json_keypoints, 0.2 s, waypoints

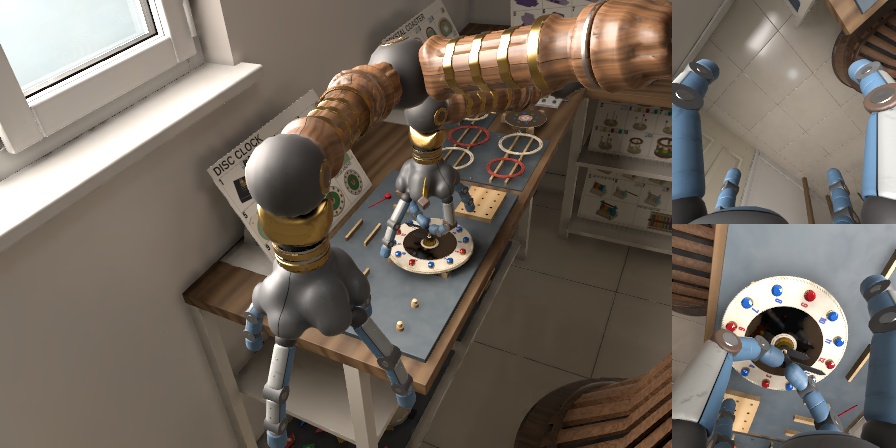R 535 -19 76, -1 1 -100, 89 -46 -1, 9, tips 0 -14 163, 121 0 174, 0 15 163, -121 0 174. L 446 550 291, 0 0 -100, 0 -100 0, 195, tips 0 110 179, 110 0 179, 0 -110 179, -110 0 179. Camera 141 939 867, 45 -67 -59, -87 -48 -11
{"right": {"points": [535.5, -20.6, 195.9, 521.9, -12.8, 76.0, 547.8, -26.1, 75.8], "thumb": [0.0, -13.9, 162.9], "index": [121.0, -0.2, 174.4], "middle": [-0.3, 14.8, 162.7], "ring": [-121.4, 0.0, 174.0]}, "left": {"points": [446.0, 549.7, 411.0, 445.8, 442.0, 291.0, 445.8, 657.4, 291.1], "thumb": [0.0, 109.7, 178.8], "index": [109.8, 0.0, 178.8], "middle": [0.0, -109.8, 178.8], "ring": [-109.8, 0.0, 178.8]}}

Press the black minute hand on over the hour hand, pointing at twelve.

{"right": {"points": [534.8, -19.9, 195.3, 525.5, -14.9, 75.3, 543.4, -23.9, 75.3], "thumb": [0.0, -11.2, 161.3], "index": [121.0, -0.2, 174.2], "middle": [-0.3, 10.3, 159.9], "ring": [-121.7, 0.0, 173.9]}, "left": {"points": [445.7, 550.0, 410.8, 445.5, 442.4, 290.7, 445.7, 657.8, 290.9]}}
